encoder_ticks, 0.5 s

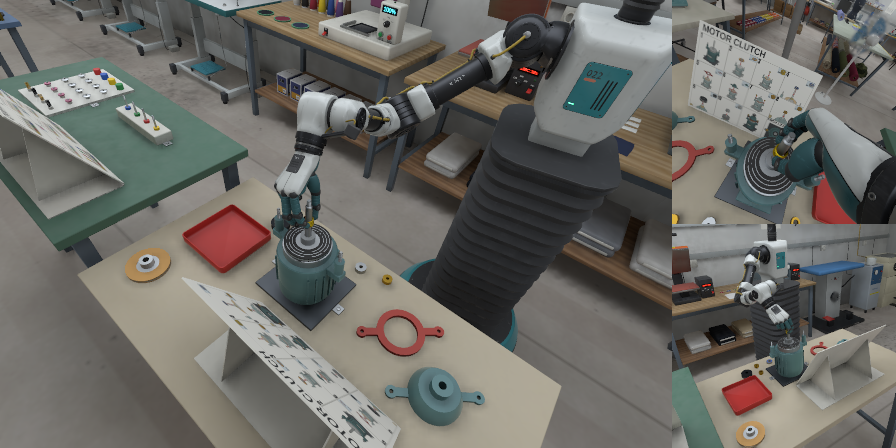R joints 30 42 87 50 -76 17, 561 -447 248, 7 31 -95, 98 -21 0, 18, tips 16 29 124, 24 62 125, 6 63 125, -10 42 57, -21 40 52. Torso joints 374. Base. Camera 1012 -185 770, -64 -28 -71, -47 88 8
2386,2530,3039,2619,1183,2240,18,16,29,124,24,62,125,6,63,125,-10,42,57,-21,40,52,374,0,0,2048

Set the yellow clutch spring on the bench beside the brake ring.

2482,2565,3112,2645,1041,2310,4,16,38,122,23,59,124,6,58,124,-10,42,56,-21,41,51,374,0,0,2048
